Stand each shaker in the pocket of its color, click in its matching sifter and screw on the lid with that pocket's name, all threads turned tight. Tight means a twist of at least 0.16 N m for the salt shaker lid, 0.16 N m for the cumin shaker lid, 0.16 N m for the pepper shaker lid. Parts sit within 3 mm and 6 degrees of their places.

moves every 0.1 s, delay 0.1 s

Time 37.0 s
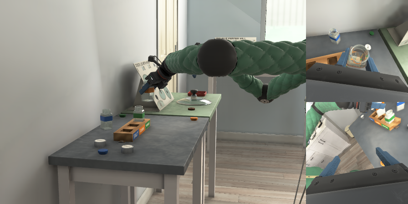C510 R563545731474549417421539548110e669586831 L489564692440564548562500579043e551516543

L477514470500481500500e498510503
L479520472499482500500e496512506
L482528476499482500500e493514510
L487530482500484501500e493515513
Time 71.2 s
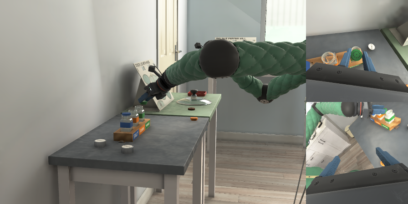C510 R563545731474549417421539548110e669586831 L488573692438557553565500576034e552516542

L491501509
L494502506
L497503505e494499510
L499503502e495500509
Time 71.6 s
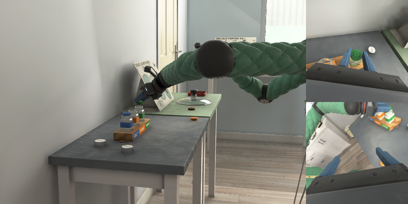C510 R563546731474549417421539548110e669586831 L484574695438557553565500576034e550517546

L500504501
L501506500
L501506500
L501505500
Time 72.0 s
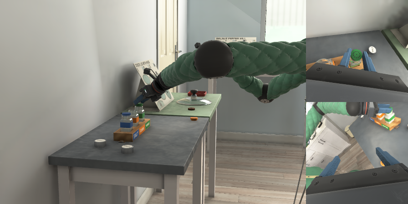C510 R563545731474549417421539548110e669586831 L484577696438557553565500576034e549517547

L501505500
L501507500
L501509500
L501510500
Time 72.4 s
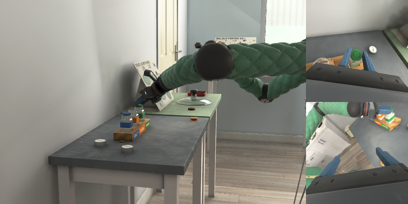C510 R563545731474549417421539548110e669586831 L484578696437556554565500576034e549519547

hold
hold
hold
L501504500
L501501500498500499524
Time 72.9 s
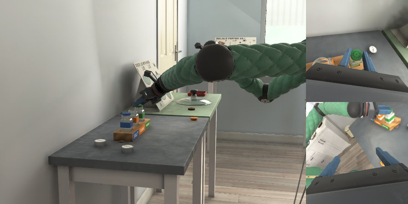C510 R563545732474549417421539548110e669586831 L484578696437556554565500576034e549520546

hold
hold
hold
hold
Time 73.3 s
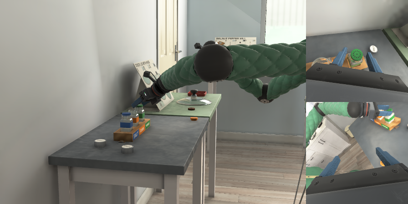C510 R563546732474549417421539548110e669586831 L483579696438557554565500576058e549520547

L502497500
hold
hold
hold
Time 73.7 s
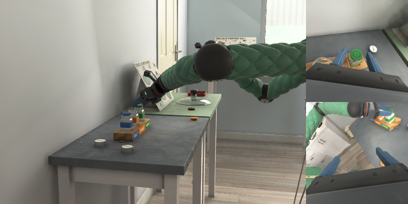C510 R563545731474549417421539548110e669586831 L484579696438557553565500576058e549519547

Re495505498 L506491499500502500500
L513483498500505500500
L528477503500509500500
L542474510500513500500e504485494
